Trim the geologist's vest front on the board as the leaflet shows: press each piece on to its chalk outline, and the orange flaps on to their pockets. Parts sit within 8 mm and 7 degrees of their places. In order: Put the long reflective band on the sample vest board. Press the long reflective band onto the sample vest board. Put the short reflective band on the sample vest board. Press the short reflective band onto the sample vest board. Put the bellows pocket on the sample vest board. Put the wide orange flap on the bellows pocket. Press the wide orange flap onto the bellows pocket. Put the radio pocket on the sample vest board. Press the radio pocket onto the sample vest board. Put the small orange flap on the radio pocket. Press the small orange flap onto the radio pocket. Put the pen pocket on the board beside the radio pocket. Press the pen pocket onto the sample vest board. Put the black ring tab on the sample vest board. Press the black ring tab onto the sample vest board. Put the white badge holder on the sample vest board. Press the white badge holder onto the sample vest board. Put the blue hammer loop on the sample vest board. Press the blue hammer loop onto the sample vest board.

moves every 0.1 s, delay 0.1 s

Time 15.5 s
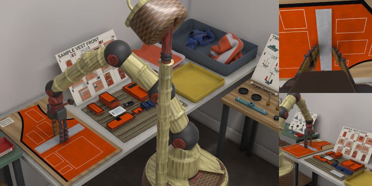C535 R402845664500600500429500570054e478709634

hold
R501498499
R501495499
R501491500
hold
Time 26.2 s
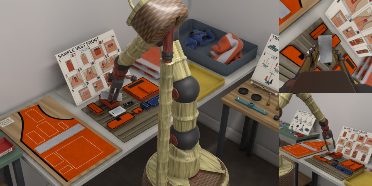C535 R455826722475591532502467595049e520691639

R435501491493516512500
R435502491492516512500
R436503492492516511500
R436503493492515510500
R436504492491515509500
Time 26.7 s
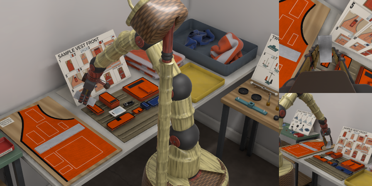C535 R424827718469591529532481593049e508696643

R436505492489515506500
R437506492487514501500
R440507493485513495500
R445507493484512491500
R452507494486510489500
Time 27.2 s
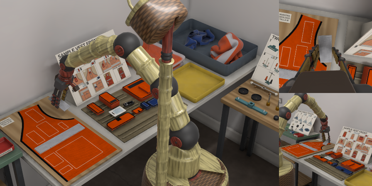C535 R392830713476596516555500583049e487709649

R460506494490508490500
R464505494492507491500
R466505495493507492500
R468506496494506493500
R471508497496505495500
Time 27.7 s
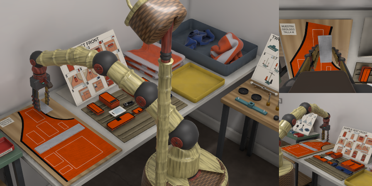C535 R370834710496600501567502574049e463735656

R476506497498503497500
R484504497499502499500
R494501498
hold
hold
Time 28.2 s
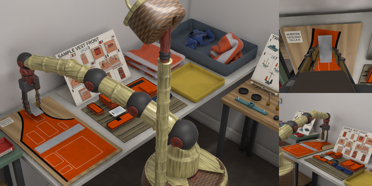C535 R360837709501600498571501571049e452759659

hold
hold
hold
R504498499
R506498499
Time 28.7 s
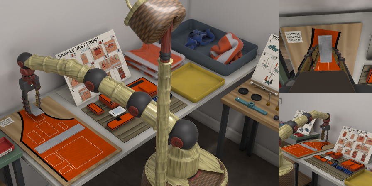C535 R360837709500600498571501571048e452759659

hold
hold
hold
R503499499
R503503497501500500500
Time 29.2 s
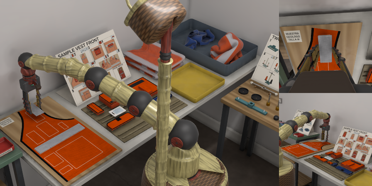C535 R361837709500600498571501571049e453757659

R503508495502500499500
R503513496
R502515498
R503513499
R503507499
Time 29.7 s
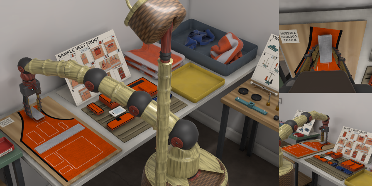C535 R361844708502600500571499571049e452758658

R502502499
R502500499500500500510
hold
hold
hold
